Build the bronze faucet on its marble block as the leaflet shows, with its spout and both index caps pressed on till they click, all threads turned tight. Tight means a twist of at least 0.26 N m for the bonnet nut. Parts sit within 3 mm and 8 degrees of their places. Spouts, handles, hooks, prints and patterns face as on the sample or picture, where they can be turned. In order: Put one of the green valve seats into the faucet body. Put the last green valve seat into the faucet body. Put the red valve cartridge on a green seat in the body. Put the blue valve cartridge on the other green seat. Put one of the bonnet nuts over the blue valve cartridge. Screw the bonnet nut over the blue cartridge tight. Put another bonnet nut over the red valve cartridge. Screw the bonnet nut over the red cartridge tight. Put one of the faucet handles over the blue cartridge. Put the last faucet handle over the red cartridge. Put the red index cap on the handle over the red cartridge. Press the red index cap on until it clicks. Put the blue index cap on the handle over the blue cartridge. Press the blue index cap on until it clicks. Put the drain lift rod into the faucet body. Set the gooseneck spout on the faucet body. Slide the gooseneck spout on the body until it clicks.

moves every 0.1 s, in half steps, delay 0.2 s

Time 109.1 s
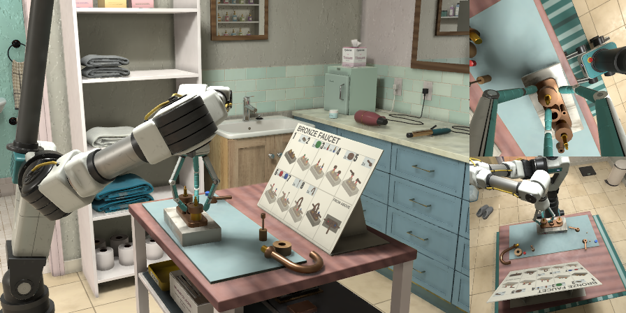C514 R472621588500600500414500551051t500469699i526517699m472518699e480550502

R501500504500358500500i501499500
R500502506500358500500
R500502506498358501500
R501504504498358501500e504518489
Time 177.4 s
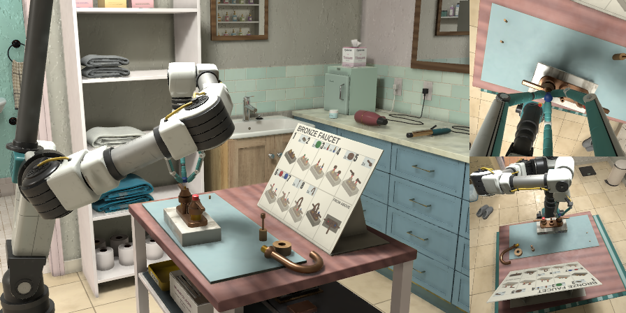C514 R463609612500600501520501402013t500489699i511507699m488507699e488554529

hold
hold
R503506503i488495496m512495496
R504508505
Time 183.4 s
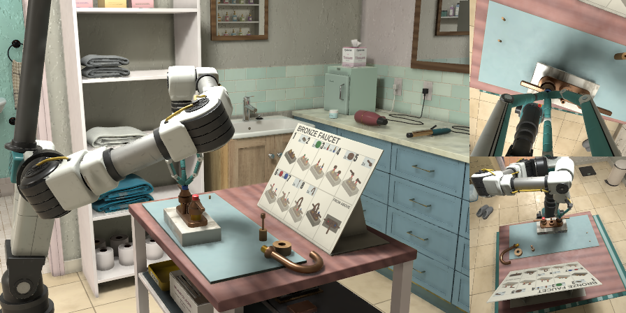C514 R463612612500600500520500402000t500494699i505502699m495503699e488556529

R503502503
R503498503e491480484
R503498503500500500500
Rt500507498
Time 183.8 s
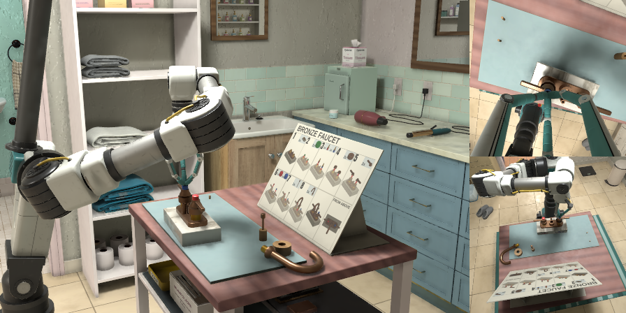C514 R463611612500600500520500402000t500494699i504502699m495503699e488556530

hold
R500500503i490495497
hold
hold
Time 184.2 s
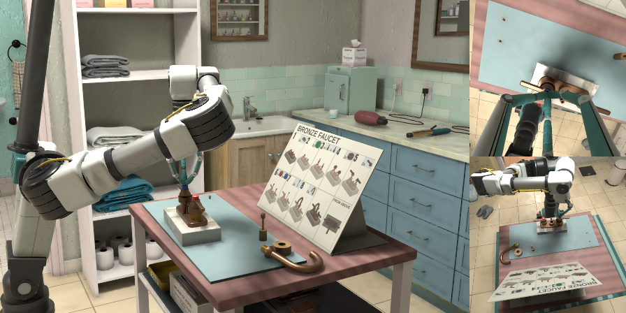C514 R463611612500600500520500402000t500494699i504502700m495503700e488555529

hold
Rt500506499i492495497m508495498
hold
Rt500506498m508495497
R503498503t500505498i493496497m508496497
R505486503t500499499i499499498m502499498
R516474497t500490500i508505499m492504499
R543472482t500486499i512508499m487507499
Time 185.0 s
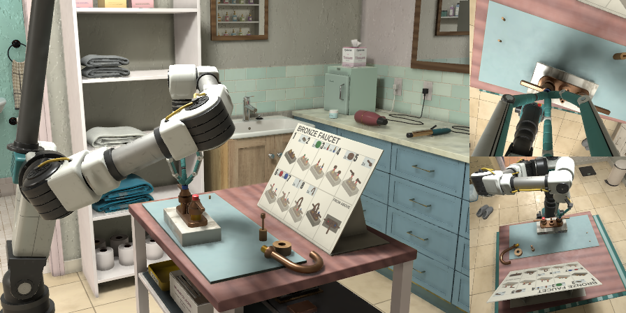C514 R463611612500600500520500402000t500494700i505503701m495503701e488555529

R571482466t500488500i511507500m489507500
R598500451
R611516445t500499500
R615524444e498526423
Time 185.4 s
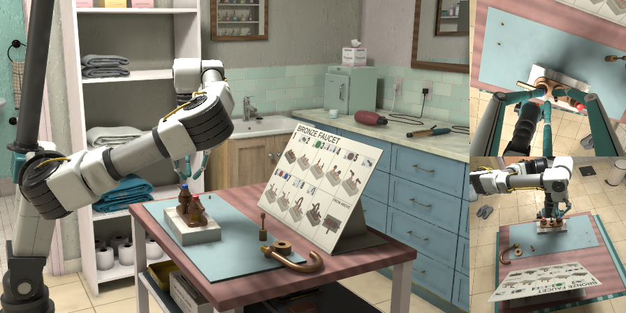C514 R469606609500600500520500402023t500481699i515509699m484509700e487554526

R615528444e493520424
R617528443e493522430
R617528443e493520436
R617530443
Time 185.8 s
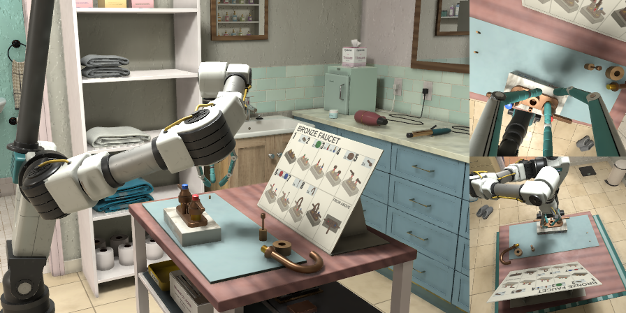C514 R487609599499600500520500402027t500480699i517510700m483510700e488560515

R614530446
R602536450
R587544458
R559546474
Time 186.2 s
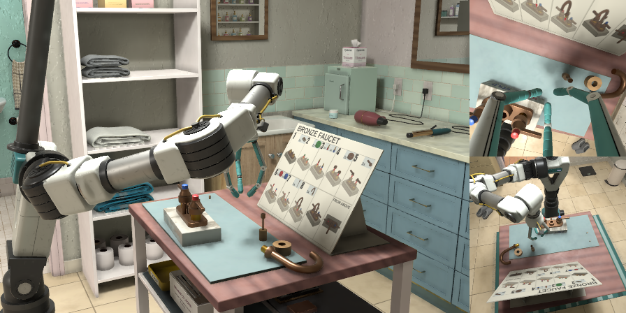C514 R507613589499600500520500402027t500480699i517510700m483510700e488565508

R531542487
R512526498
hold
hold
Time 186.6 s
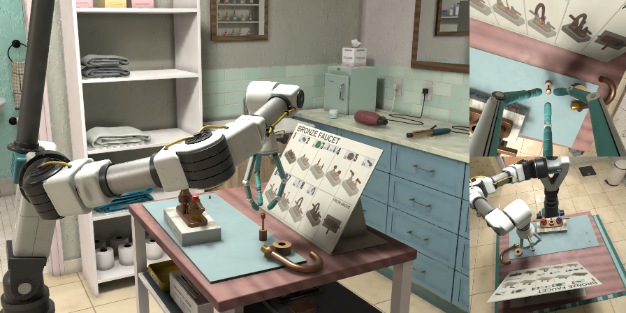C514 R518620582500600500520500402027t500480699i517510700m483510700e488569505

hold
R501514504
R501524504
R501530504
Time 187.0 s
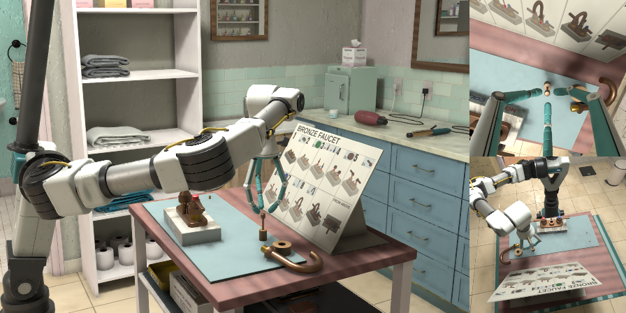C514 R518622582500600500520500402027t500480699i517510700m483510700e488569505

R503528503
R503520503
hold
hold
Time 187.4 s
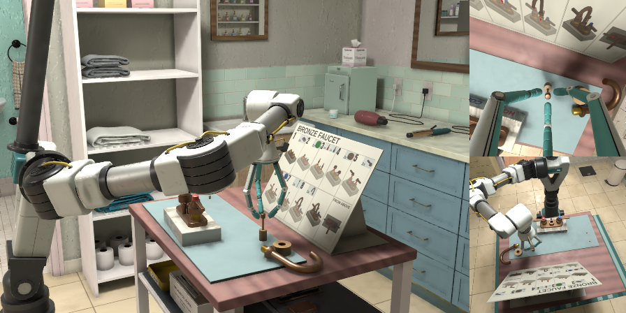C514 R518626583500600500520500402027t500480699i517510700m483510700e488571504

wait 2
Rt500505500i496497500m505497500
Rt500510500
Rt500504500i496497500m505497500
Rt500505500i495497500m505497500
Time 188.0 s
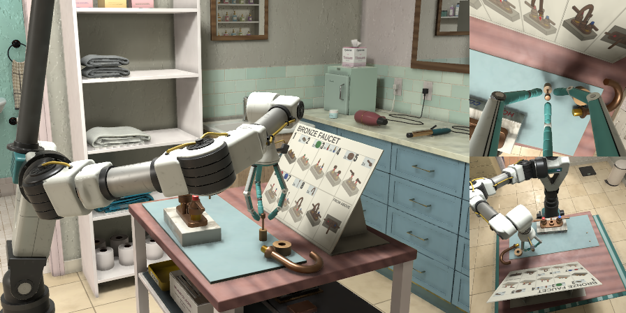C514 R518626583500600500520500402025t500481699i516510700m484510700e488572504

Rt500501499i498499499m502499499
Rt500506498i494497497m506496497
Rt500509497i489494495m511494495
Rt500510497i487493495m513493495
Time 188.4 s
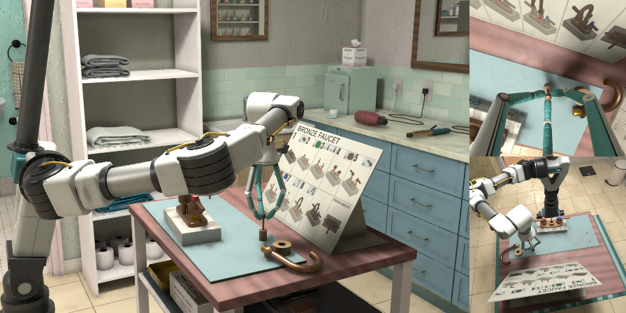C514 R518626583500600500520500402011t500489699i511506700m490506700e488572504

hold
hold
R500488503
R500470503
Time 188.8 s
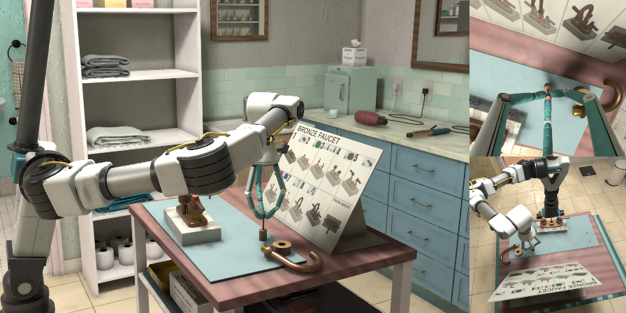C514 R518626583500600500520500402008t500491698i510506698m491505699e488572504

R497442505
R488422508e486458493
R460416515e484450490
R428424524
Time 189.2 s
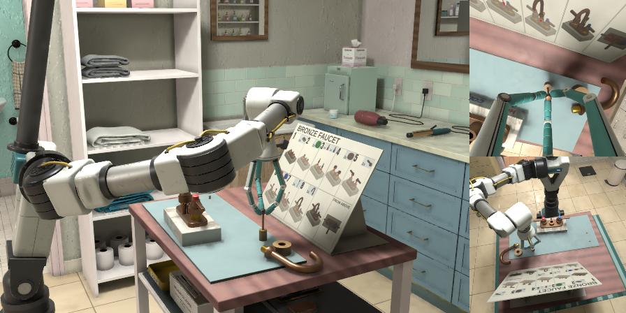C514 R518622582500600500520500402008t500491698i510506698m491505699e488570505

R405440530
R394450532e477448488
R388456535e475444489
R385458534e476446494
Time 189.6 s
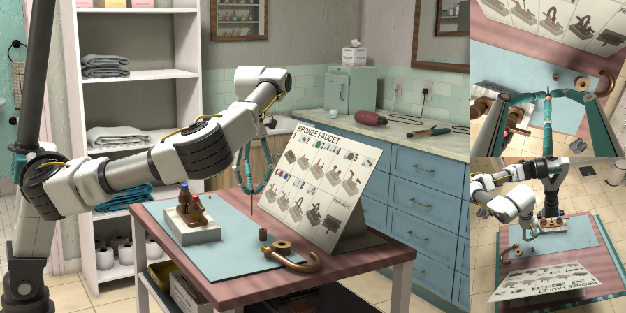C514 R508609586500600500520500402008t500491698i510506698m491505699e487563506

R385462534
R388464535
R385464534
R385472534
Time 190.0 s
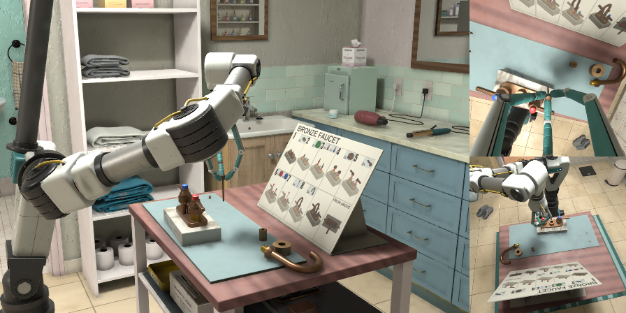C514 R491602590501600500520500402008t500491698i510506698m491505699e484555509

R399502533e488468513
R420532526
R452548517
R477546509
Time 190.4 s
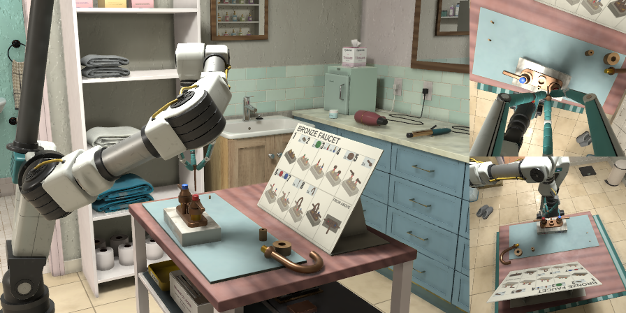C514 R472596596501600500520500402008t500491698i510506698m491505699e483549514

R494532505
hold
hold
hold
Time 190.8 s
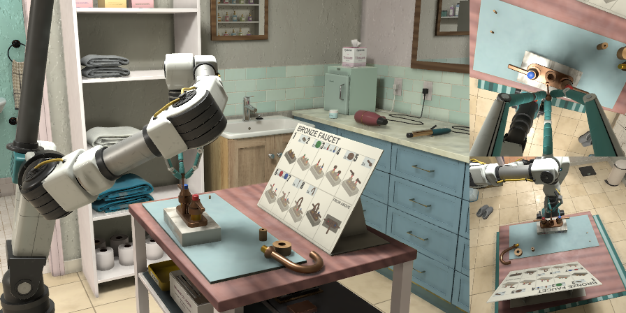C514 R463603599500600499520499402008t500491698i510506698m491505699e484550516

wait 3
R503500503
hold
hold
R501504504
R501508507497500500500
R501512507
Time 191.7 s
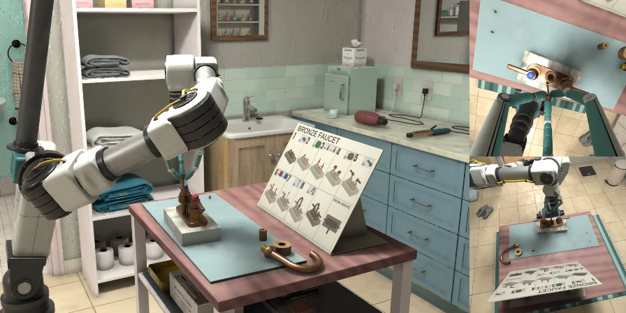C514 R463603598500600500520500402008t500491698i510506698m491505699e484550516

R501512507
hold
hold
hold
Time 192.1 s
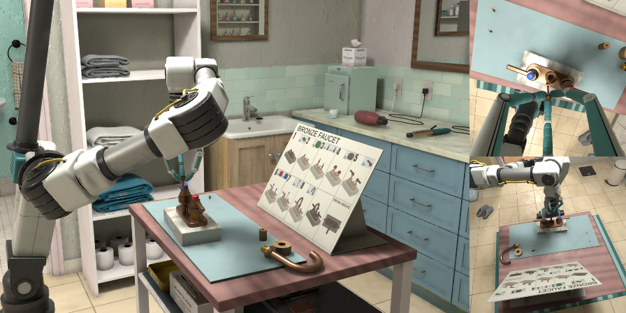C514 R463605599500600498520498402008t500491698i510506698m491505699e484550517

hold
R501504502
hold
R501508502
R501512504
R501516504
R501516504
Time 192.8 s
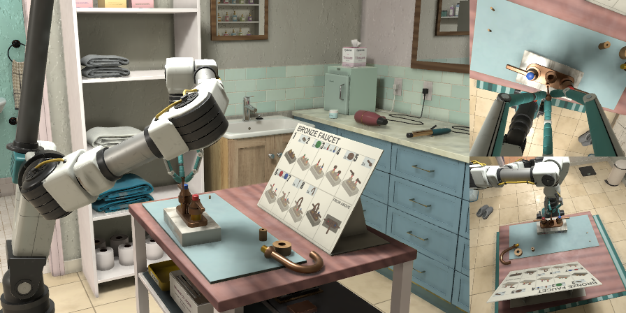C514 R463605599500600499520499402008t500491698i510506698m491505699e484551516

R501516502i488494496m513495495
R501516502
R501516504
R501516504
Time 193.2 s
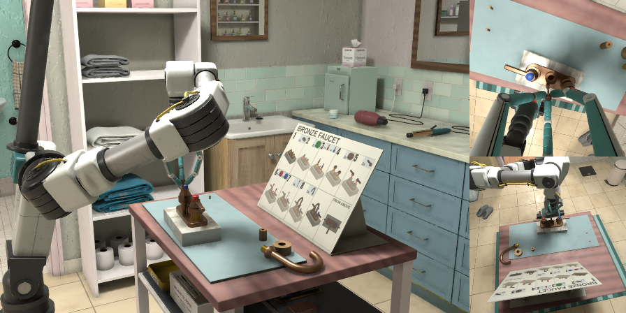C514 R463608599500600498520498402008t500491698i510506698m491506699e485552516

R501516504i487493495m512493495
R503516503
R503516503
R501516504
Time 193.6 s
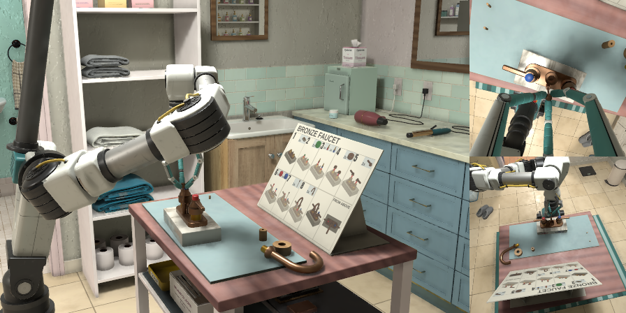C514 R463610599500600498520498402008t500492698i511506699m492506699e485553516

R501516504
R501516504
hold
hold
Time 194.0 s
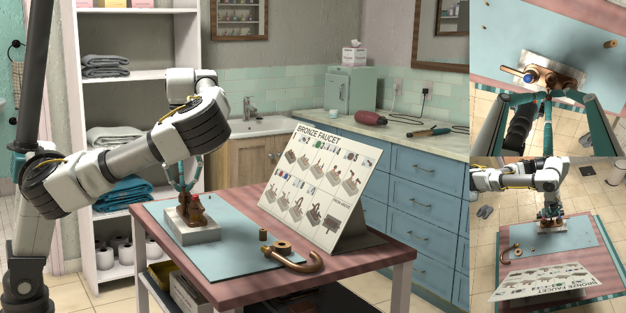C514 R463612599500600499520499402008t500492698i510506699m492506699e486554516

hold
hold
Ri488495496m510494496
R501504502t500503499i495498498m505497498
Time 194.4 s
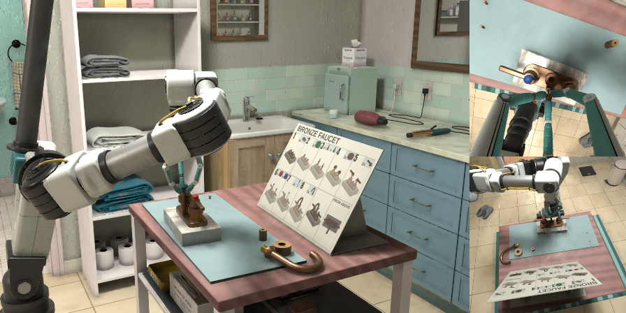C514 R463613599500600499520498402008t500492698i510506699m492506699e486554516

Rt500499500i501500500m499500500
Ri501500500m499501500
Rt500498500i501501500m499501500
R501504504t500498500i502501500m498501500
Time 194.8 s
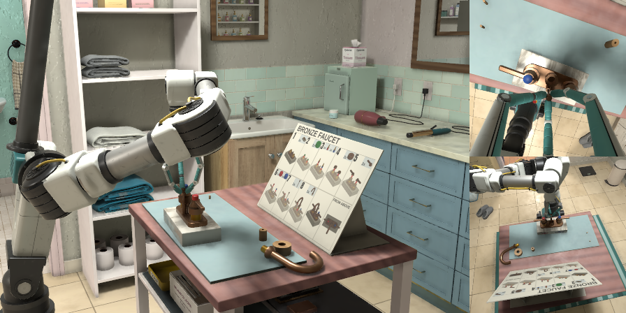C514 R463613599500600499520499402009t500491698i511507699m491506699e486554516

Rt500497500i502501500m498501500
Rt500497500m498501500
Rt500496500m498501500
Rt500497501m498500501
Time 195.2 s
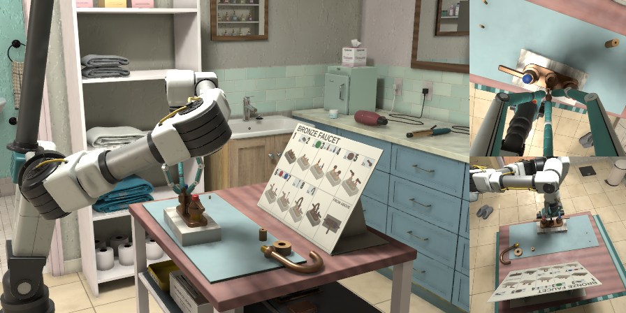C514 R463614599500600498520498402014t500488698i513508699m489508699e486554516

Rt500497501
hold
Rm499500500
Ri501500501
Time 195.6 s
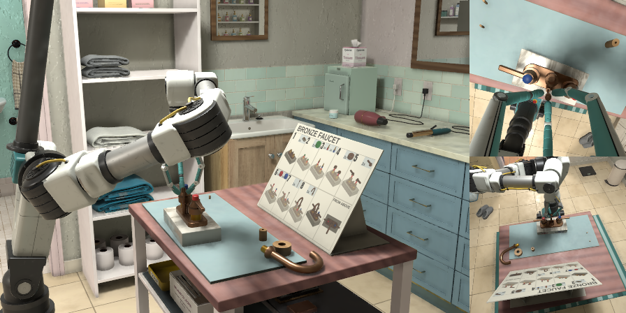C514 R463614599500600498520498402019t500484699i514508699m486508700e486554516

hold
hold
hold
hold
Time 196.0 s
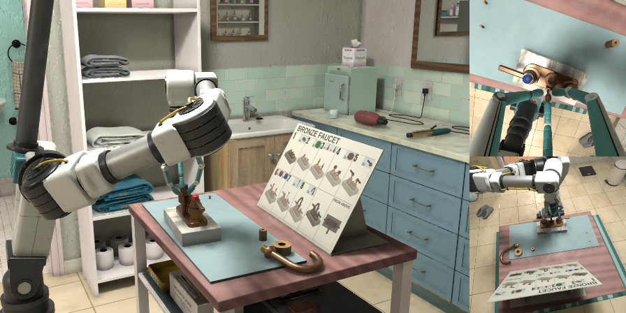C514 R463613599500600499520499402021t500483699i515508700m485508700e486554516

hold
hold
hold
hold
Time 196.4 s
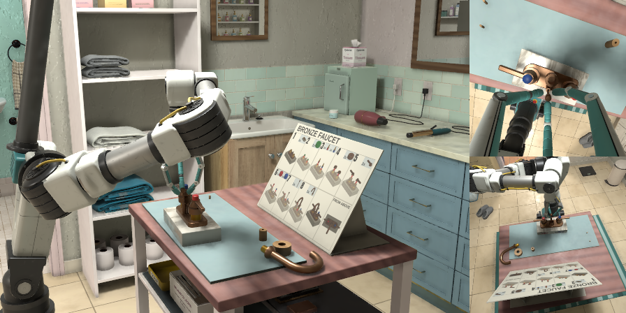C514 R463613599500600499520499402021t500483699i515508700m485508700e486554516

hold
hold
R503486503t500498500i502501500m498501500e486476483
R506470500t500492500i507504500m493504500e483472480
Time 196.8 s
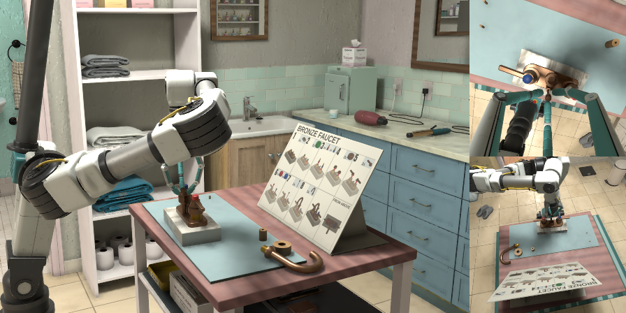C514 R463613599500600499520499402021t500483699i515508700m485508700e486554516

R524456485500506500500t500489500i509506500m490506500e482478463
R548456464500514503500e484496440
R576478441500524503500e483512418
R594504425501530504500e483530402
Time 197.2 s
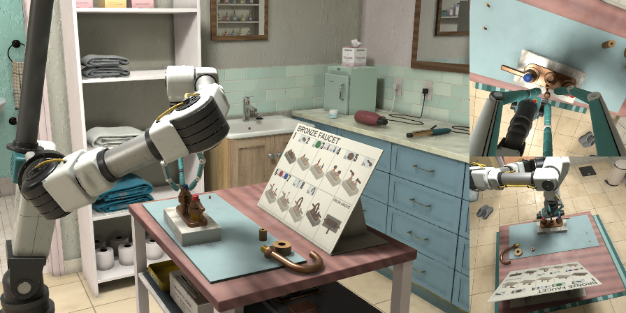C514 R464609598500600499519499402035t500476699i521512700m479512700e484552515

R602522419501534504500e480538399
R605530416500536506500e477542396
R605532416500536506500
R605532416500536506500
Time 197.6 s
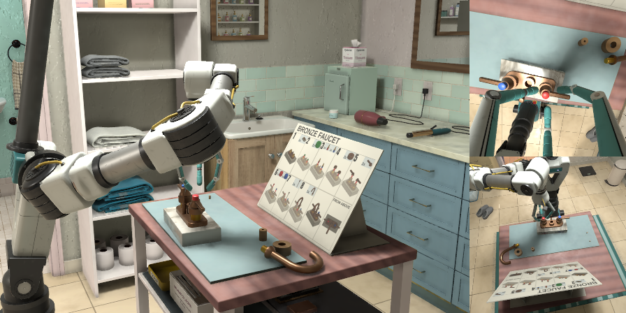C514 R478607586498600500504500400044t500472699i524514700m475514700e483557502

R605532416501536504500
R606532415501538504500
R606532415501538504500
R604530415501538504500e468530435
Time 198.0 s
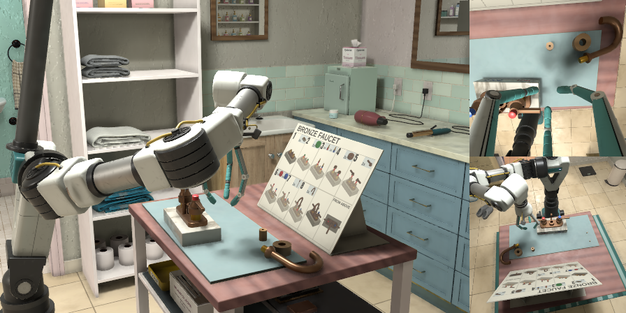C514 R495612571494600501482500402044t500472699i524514700m475514700e480564490

R604532415503536503500e469526442
R605532416503536503500e470522446
R604536415503536503500e475522455
R600542417503536503500
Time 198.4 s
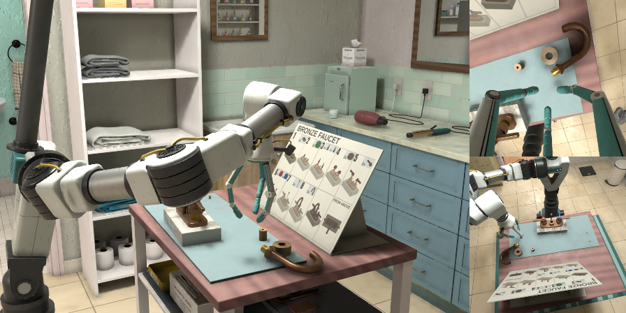C514 R512617557491600504461501408044t500472699i524514700m475514700e477570482

R588558428503530503500
R573572444503522500500
R547572466500514500500
R524558485
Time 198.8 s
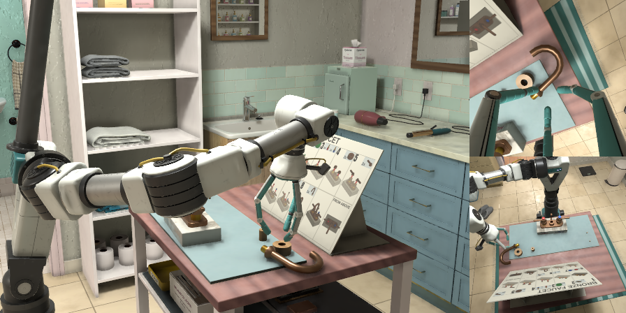C514 R527623544490599508445501417044t500472699i524514700m475514700e476574479

R507534496
R504518502
hold
hold
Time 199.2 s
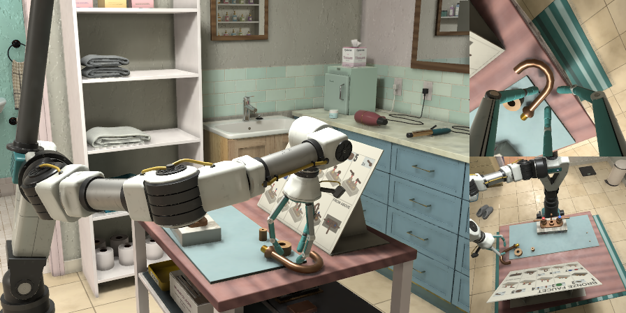C514 R534634538490599510438501421044t500472699i524514700m475514700e476578478

hold
hold
R500512503
R500524503
R500534503
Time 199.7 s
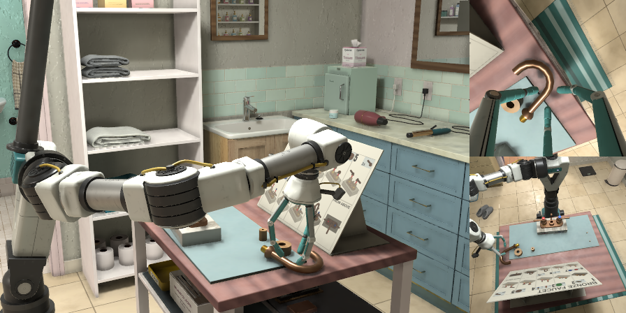C514 R534635538491599509438502421044t500472699i524514700m475514700e476578477

R501536504
R503532503
R503526503
hold
